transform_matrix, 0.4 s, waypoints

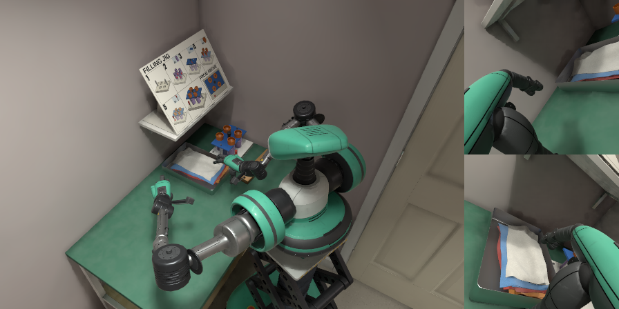R 441 41 143, 42 11 -90, 90 6 42, 96, tips 15 -12 123, 24 106 124, 7 106 125, -10 40 66, -21 40 59. L 478 307 150, 38 -21 -90, -83 35 -44, 96, tips 15 12 123, 24 -104 125, 6 -106 125, -10 -40 66, -22 -39 59. Base. Camera -397 657 1273, 56 -44 -70, -61 -79 1
right matrix: -0.098 0.904 0.415 0.441 0.992 0.059 0.107 0.041 0.073 0.423 -0.903 0.143; gripper: 0.096; thumb: 0.015 -0.012 0.123; index: 0.024 0.106 0.124; middle: 0.007 0.106 0.125; ring: -0.010 0.040 0.066; little: -0.021 0.040 0.059
left matrix: -0.410 -0.828 0.383 0.478 -0.911 0.354 -0.211 0.307 0.039 -0.436 -0.899 0.150; gripper: 0.096; thumb: 0.015 0.012 0.123; index: 0.024 -0.104 0.125; middle: 0.006 -0.106 0.125; ring: -0.010 -0.040 0.066; little: -0.022 -0.039 0.059
base: 0.000 0.000 0.000

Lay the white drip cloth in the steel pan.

right matrix: -0.146 0.905 0.400 0.422 0.988 0.109 0.114 0.065 0.059 0.412 -0.909 0.153; thumb: 0.016 -0.012 0.123; middle: 0.007 0.107 0.125
left matrix: -0.398 -0.833 0.383 0.473 -0.917 0.344 -0.204 0.311 0.038 -0.433 -0.901 0.157; thumb: 0.015 0.012 0.124; index: 0.024 -0.106 0.125; middle: 0.006 -0.107 0.125; ring: -0.010 -0.041 0.066; little: -0.021 -0.040 0.059
